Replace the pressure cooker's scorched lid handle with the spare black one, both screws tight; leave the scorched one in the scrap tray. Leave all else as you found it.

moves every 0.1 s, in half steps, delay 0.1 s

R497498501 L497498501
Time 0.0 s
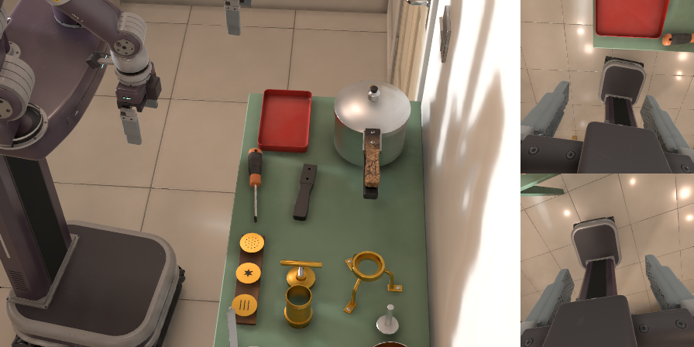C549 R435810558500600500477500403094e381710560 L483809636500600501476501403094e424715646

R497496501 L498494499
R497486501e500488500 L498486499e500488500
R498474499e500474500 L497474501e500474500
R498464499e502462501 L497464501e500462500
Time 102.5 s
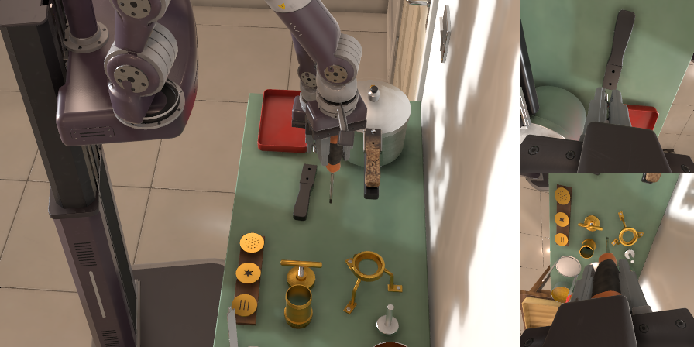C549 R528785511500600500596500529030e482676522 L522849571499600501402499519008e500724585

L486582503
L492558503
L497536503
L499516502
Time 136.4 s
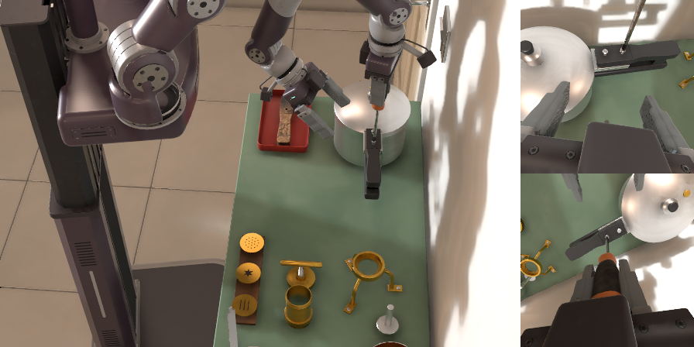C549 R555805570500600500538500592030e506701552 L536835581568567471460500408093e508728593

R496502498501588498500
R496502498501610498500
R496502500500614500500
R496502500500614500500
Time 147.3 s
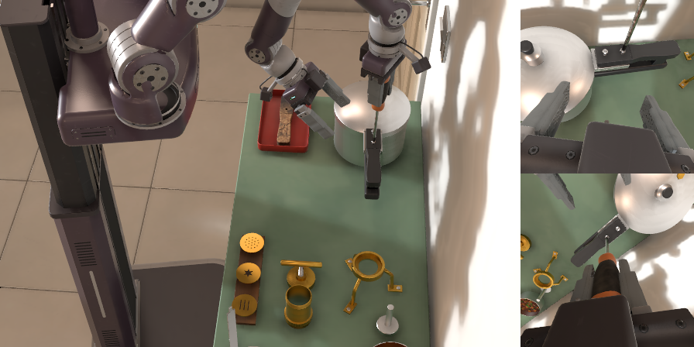C549 R555806570500600500557500582030e506702552 L536835581568567471460500408093e508728593

R496500500499614497500
R496500500500618500500
R496500500500620500500
R496500500500620500500
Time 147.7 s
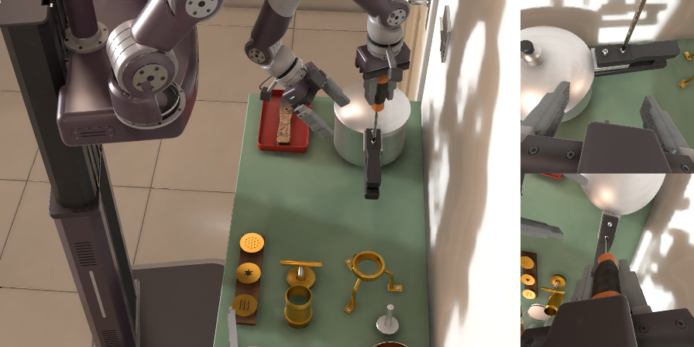C549 R555806570500600500598500522030e506702552 L536835581568567471460500408093e508728593

R496500500500618500500
R496500500500618500500
R496500500500620500500
R497500503500618500500
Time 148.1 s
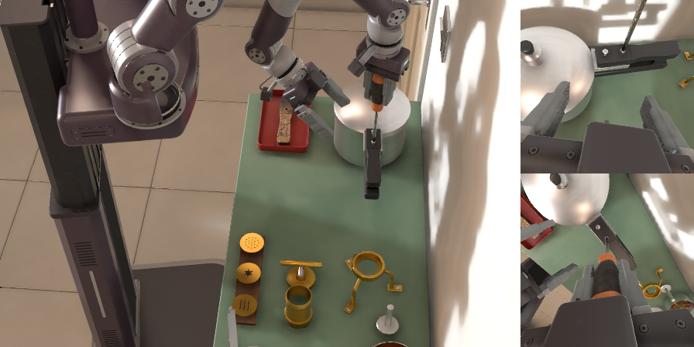C549 R554806570500600500579500439030e506702552 L536835581568567471460500408093e508728593

R497500503500620500500
R497500501500620500500
R497500501503618499500
R497500501503620499500
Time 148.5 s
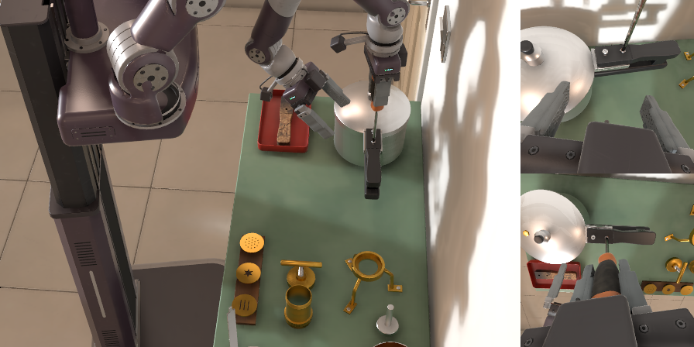C549 R554806570500600499505499400030e506702552 L536835581568567471460500408093e508728593

R499500502500618500500
R501500503500620500500
R499500502501618498500
R500500500501618498500
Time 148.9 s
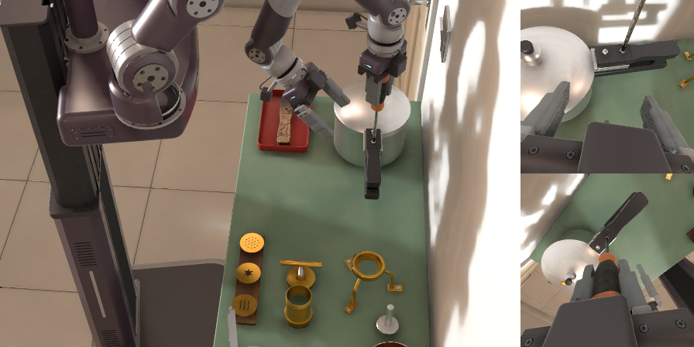C549 R555806570500600499426499432030e506702553 L536835581568567471460500408093e508728593

R500500500501618498500
R500500500501618498500
R500500500501618498500
R500500500501610498500
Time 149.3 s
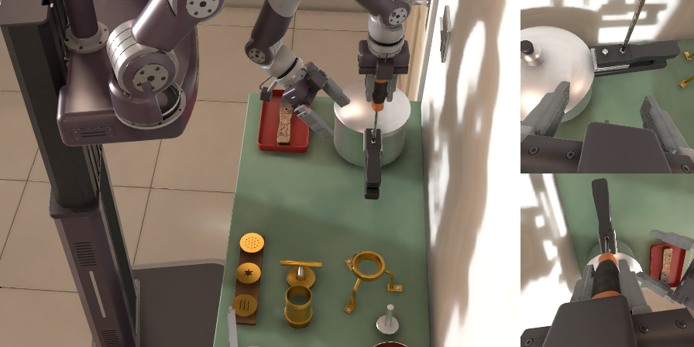C549 R555806570500600500401500513030e506702552 L536835581568567471460500408093e508728593

R500500500501570498500
R500500500501526498500
hold
hold
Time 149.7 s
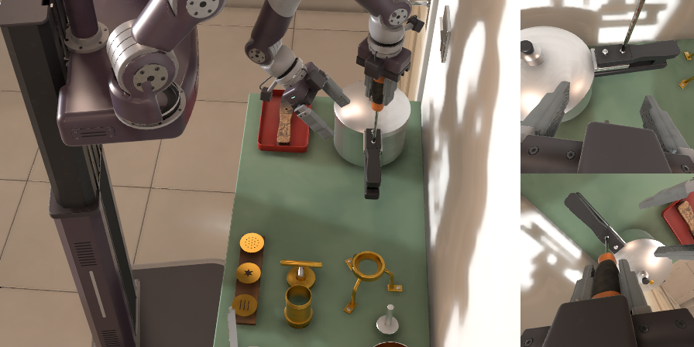C549 R555806570500600500421500561030e506702552 L536835581568567471460500408093e508728593

R499492502
R499486502501490498500
R497486501500450500500
R496494500500408500500
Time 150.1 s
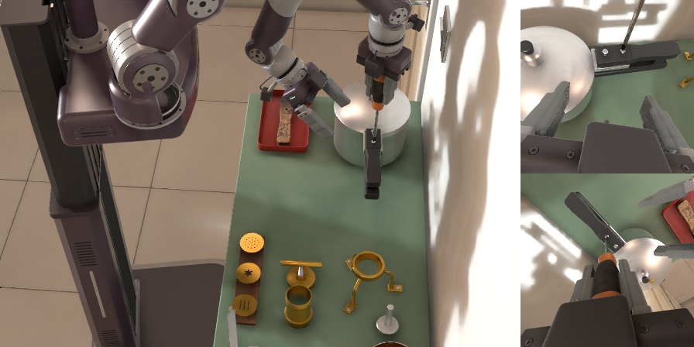C549 R555805570500600500419500559030e506702552 L536835581568567471460500408093e508728593

R496498500500386500500
R496498500500384500500
R496498500500384500500
R496498500500380500500
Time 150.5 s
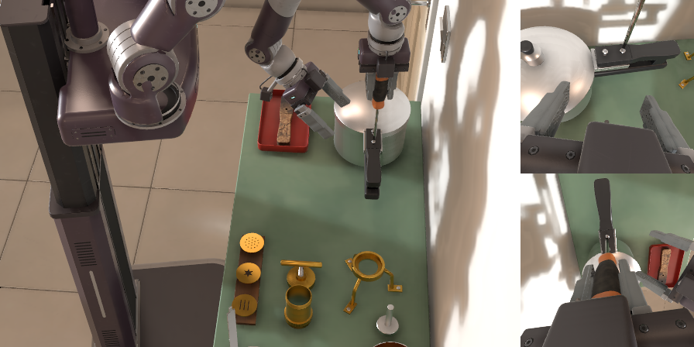C549 R555804570500600500401500489030e506701552 L536835581568567471460500408093e508728593

R496498500499380502500
R496496500499382502500
R496496500500382500500
R496498498500382500500
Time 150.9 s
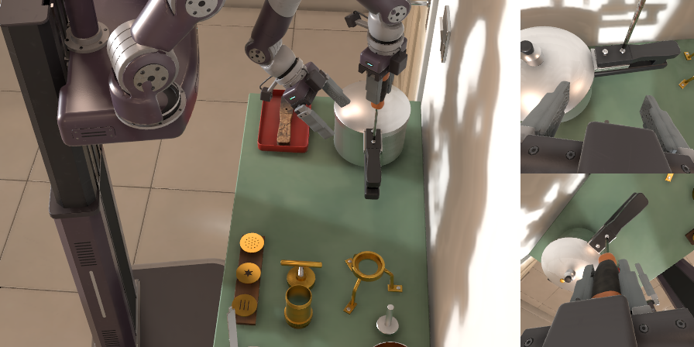C549 R555804570500600500445500417030e506701552 L536835581568567471460500408093e508728593

R496498498500382500500
R497498497500382500500
R497498497500382500500
R498498499500382500500
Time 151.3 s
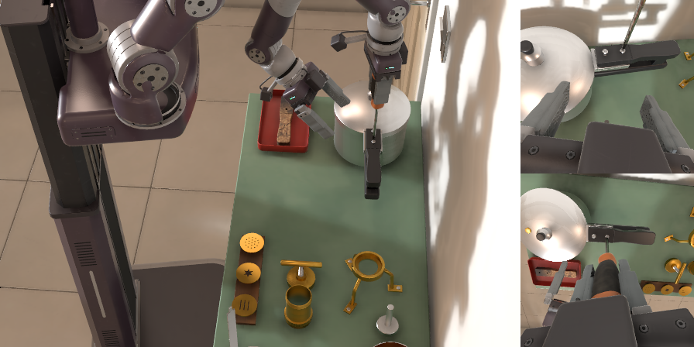C549 R554804570500600500528500404030e505701552 L536835581568567471460500408093e508728593

R498498499500380500500
R498498499498382499500
R498498499498382499500
R500496500500380500500
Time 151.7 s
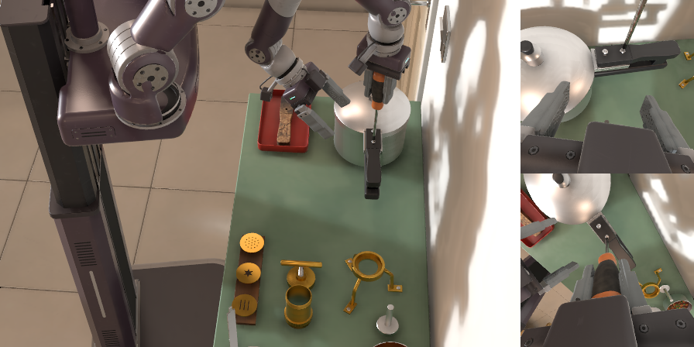C549 R554804570500600500591500459030e505701552 L536835581568567471460500408093e508728593

R500496500500382500500
R500498500500382500500
R500498500500382500500
R500500500500392500500
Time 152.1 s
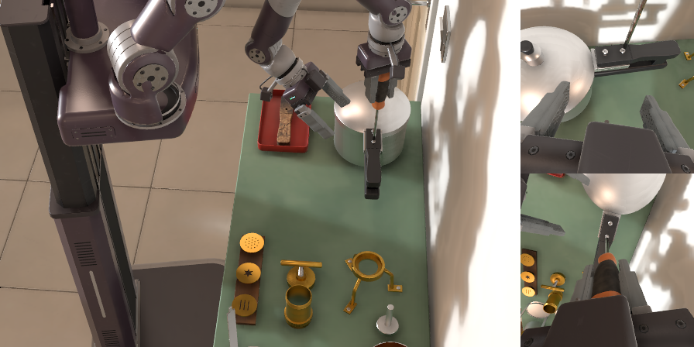C549 R555804569500600500590500545030e506701552 L536835581568567471460500408093e508728593

R497506501501430498500
R497512501501480498500
R497508501500544500500
R496502498500592500500
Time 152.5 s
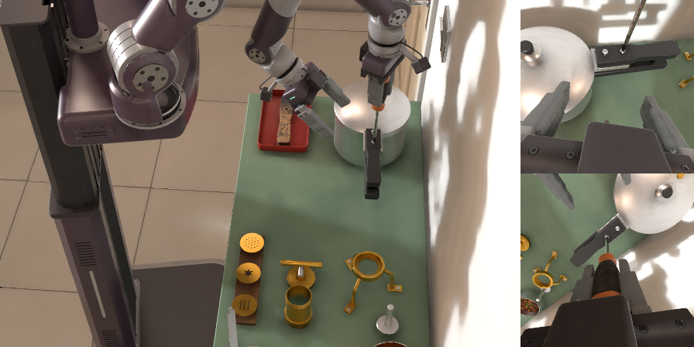C549 R555806570500600500557500582030e506702552 L536835581568567471460500408093e508728593

R496500498500614500500
R496500500500620500500
R496500500500620500500
R496500500500620500500
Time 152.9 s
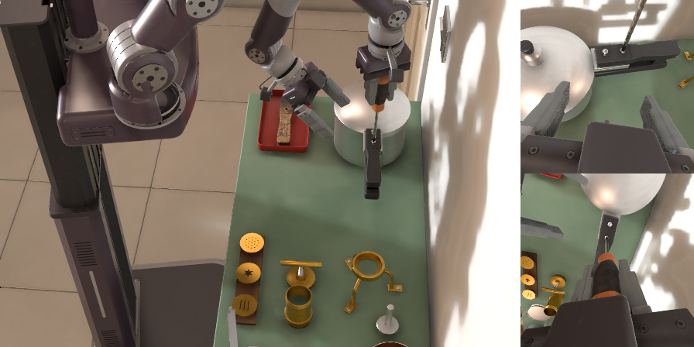C549 R555806569500600500598500522030e506702552 L536835581568567471460500408093e508728593

R495500502500620500500
R495500502500618500500
R497500503500618500500
R497500501502618501500
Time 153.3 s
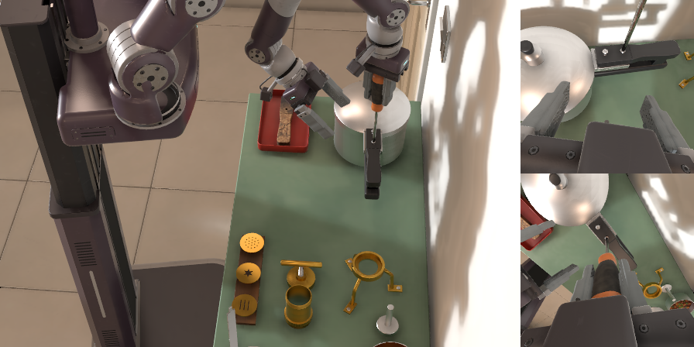C549 R554806570501600500579499439030e506702552 L536835581568567471460500408093e508728593

R497500501502620501500
R497500503503618499500
R498500504500620500500
R498500504500616500500
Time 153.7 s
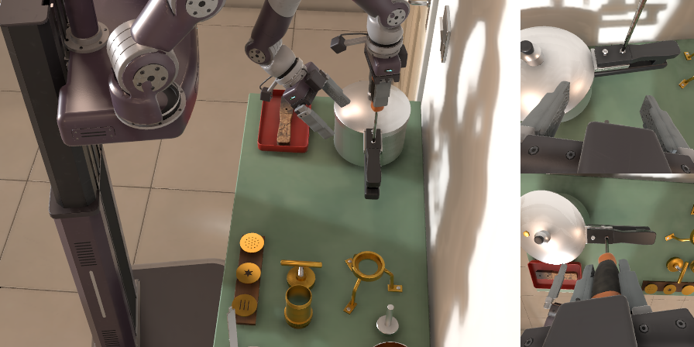C549 R554806570500600500504500400030e506702552 L536835581568567471460500408093e508728593

R499500502503620499500
R499500502503618499500
R499500502503618499500
R499500502501616498500
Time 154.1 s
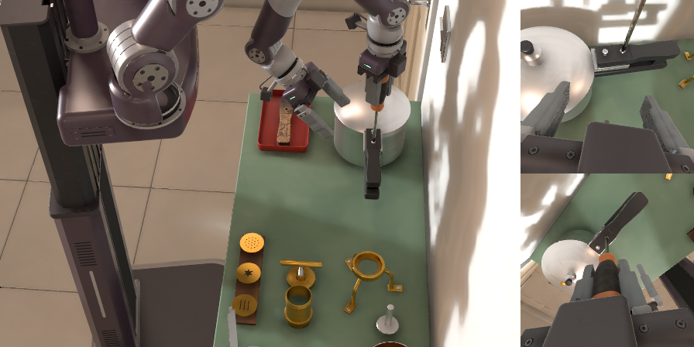C549 R555806570500600499426500433030e506702553 L536835581568567471460500408093e508728593

R500500500501618498500
R500500500503618499500
R500500500503618499500
R500500500501612498500
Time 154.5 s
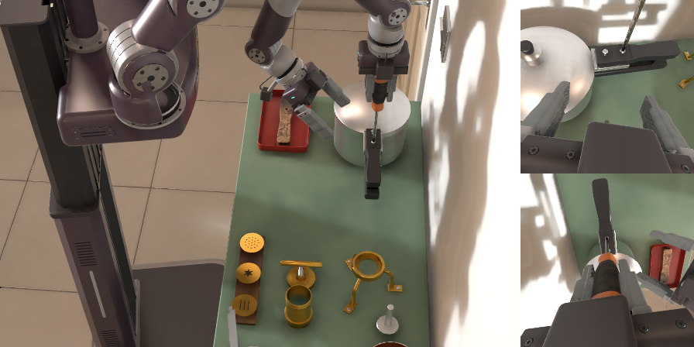C549 R555806570500600500401500512030e506702552 L536835581568567471460500408093e508728593

R500500500501570498500
R500500500501526498500
hold
hold
